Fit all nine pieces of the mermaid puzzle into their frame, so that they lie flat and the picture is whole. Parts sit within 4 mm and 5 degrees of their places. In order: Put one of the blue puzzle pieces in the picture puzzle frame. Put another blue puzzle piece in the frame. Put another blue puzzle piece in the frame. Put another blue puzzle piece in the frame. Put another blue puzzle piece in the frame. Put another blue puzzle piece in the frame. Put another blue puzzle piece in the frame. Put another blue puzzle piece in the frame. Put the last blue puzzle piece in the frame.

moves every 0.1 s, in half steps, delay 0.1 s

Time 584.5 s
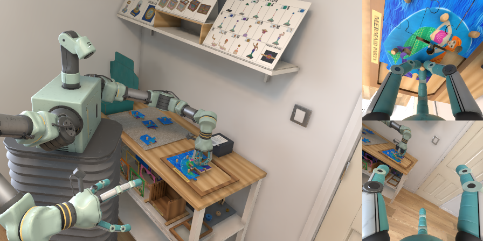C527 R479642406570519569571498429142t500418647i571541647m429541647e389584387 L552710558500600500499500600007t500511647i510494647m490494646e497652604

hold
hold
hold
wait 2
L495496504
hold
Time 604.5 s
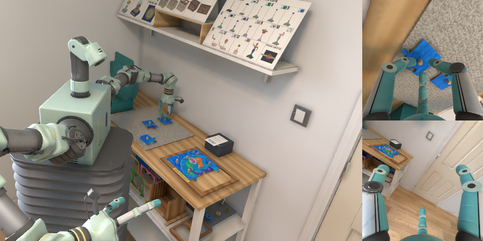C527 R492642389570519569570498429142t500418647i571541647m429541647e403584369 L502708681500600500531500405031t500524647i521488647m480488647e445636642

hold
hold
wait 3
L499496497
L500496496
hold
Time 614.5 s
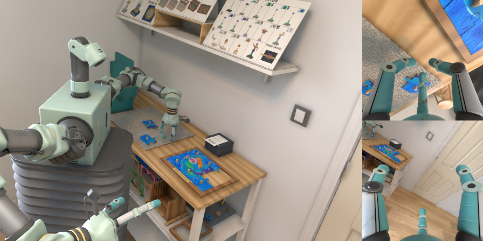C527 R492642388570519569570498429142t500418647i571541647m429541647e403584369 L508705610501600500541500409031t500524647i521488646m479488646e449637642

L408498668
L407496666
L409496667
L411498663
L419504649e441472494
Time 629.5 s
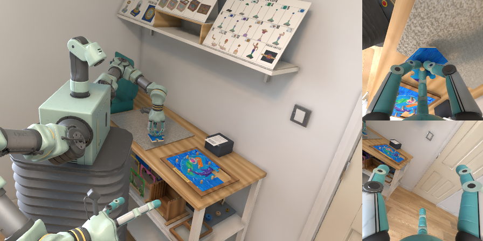C527 R492642388570519569570498429142t500418647i571541647m429541647e403584369 L492704607500600500490500599006t500510646i509494646m489494646e432627644

L620496417501614498500e644588465
L622496416501614498500e649568454
L621496415501616498500
L622496416501616498500
L622496416501616498500
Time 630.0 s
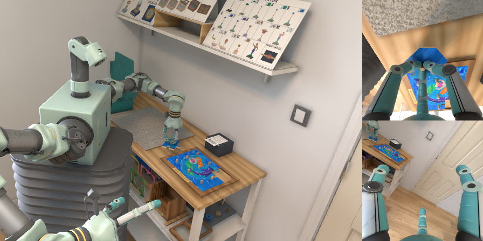C527 R492642388570519569570498429142t500418647i571541647m429541647e403584369 L516704592500600499560501580006t500510646i509494646m489494646e459643638

L622496416501616498500
L622496416501616498500
L621496418501616498500
L621496418501616498500
L621496418501616498500
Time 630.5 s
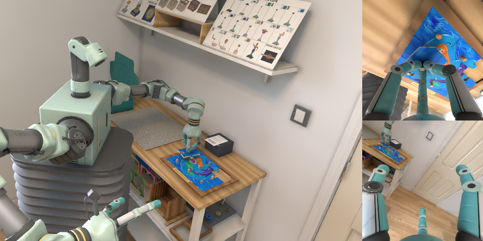C527 R492642388570519569570498429142t500418647i571541647m429541647e402584369 L542704575500600500600501509006t500510646i509494646m489494646e489645621

L621496418501616498500
L621496418499616497500
L619496418499616497500
L618496420499614497500
L606496427501604498500
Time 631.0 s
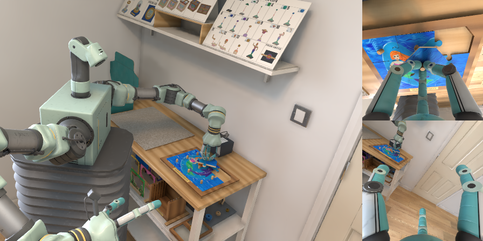C527 R492642388570519569570498429142t500418647i571541647m429541647e402584369 L565704559499600500579500438006t500510646i509494646m489494646e508640599

L591500437501590498500
L568508454501568498500
L547518470499548497500
L527528485
L511536493
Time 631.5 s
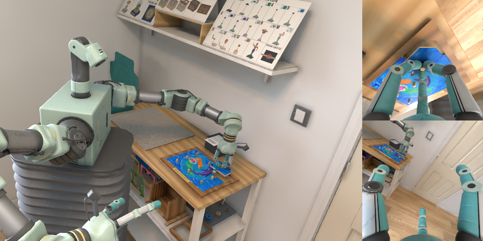C527 R492642388570519569570498429142t500418647i571541647m429541647e402584369 L579706550499600500545501411006t500510646i509494646m489494646e516638582

L503532499
L499526502
L497514501
L497506501
hold
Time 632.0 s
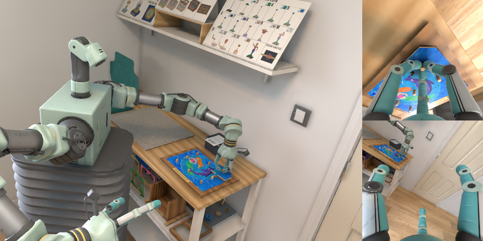C527 R492642388570519569570498429142t500418647i571541647m429541647e402584369 L580711549500600500542500409006t500510646i509494646m489494646e516642578

hold
hold
hold
hold
L495496504
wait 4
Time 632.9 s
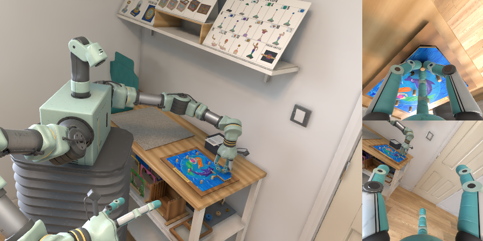C527 R492642388570519569570498429142t500418647i571541647m429541647e402584369 L580711549500600500542500409006t500510646i509494646m489494646e516642579

L499500502497506501500
L499504502496510502500
L499510502
L499514502
L499516502
L499514502
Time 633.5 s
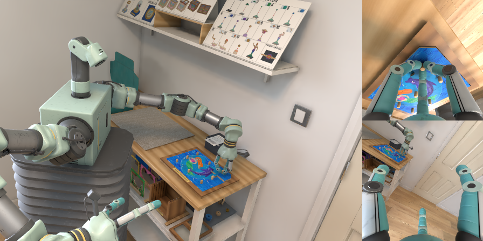C527 R492642388570519569570498429142t500418647i571541647m429541647e402584369 L580713550499600499538499408006t500510646i509494646m489494646e516643578

hold
Li487509492m516508491
hold
hold
Lt500492496i491506495m510505495
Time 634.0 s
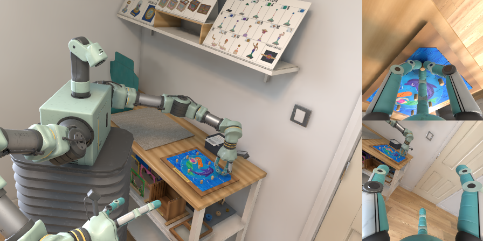C527 R492642388570519569570498429142t500418647i571541647m429541647e402584369 L580715549499600499538499408006t500510646i510494646m490494646e516644577

L496494502t500497498i497502498m504502498
L496488502t500501500i501500500m499500500
L496478502t500502500i502499500m498499500
L497462501499500497500t500503500i502499500m498499500
L497444501499500495500t500504500i503498500m497498500
L492426502500500484500t500511500i509495500m491495500
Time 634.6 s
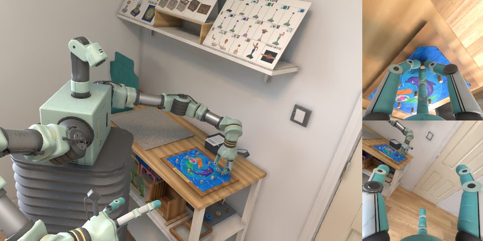C527 R492642388570519569570498429142t500418647i571541647m429541647e402584369 L580711549500600498538499408013t500514647i512493647m487492647e516642579

L485412503499500469500t500518500i516491500m484491500e477468579
L470408504499500458500t500521500i519489500m482490500
L460408505498500448500i514492500
L447408504497500441500
L438406504497500436500
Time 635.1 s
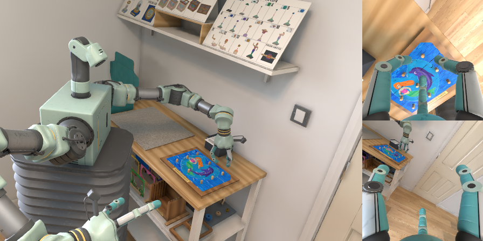C527 R492642388570519569570498429142t500418647i571541647m429541647e402584369 L577696550522598499537490408056t500537647i531482647m469482647e511637593

L433408501498500435500
L434414499498500435500
L445432499498502443500
L459450499497502457500
L474468501497502473500
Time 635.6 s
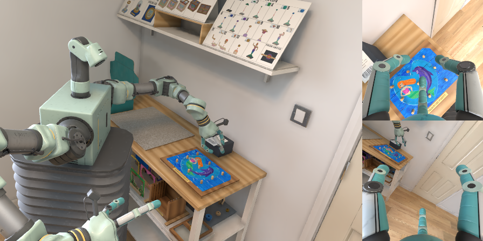C527 R492642388570519569570498429142t500418647i571541647m429541647e402584369 L567680550560580498530476408060t500538647i533481647m467481647e499634612

hold
hold
hold
L497498501
hold
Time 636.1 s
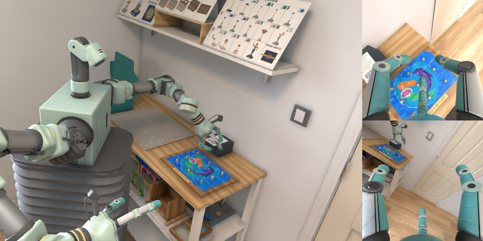C527 R492642388570519569570498429142t500418647i571541647m429541647e402584369 L565677550566575497527473408060t500538647i533481647m467481647e496634615

hold
hold
hold
hold
hold
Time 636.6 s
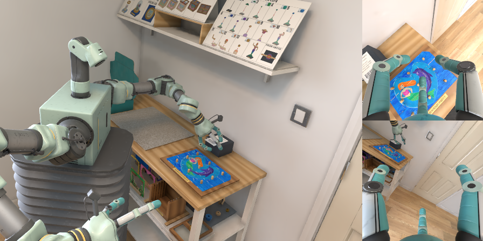C527 R492642388570519569570498429142t500418647i571541647m429541647e402584369 L565677550566575497527473408060t500538647i533481647m467481647e496634615

done
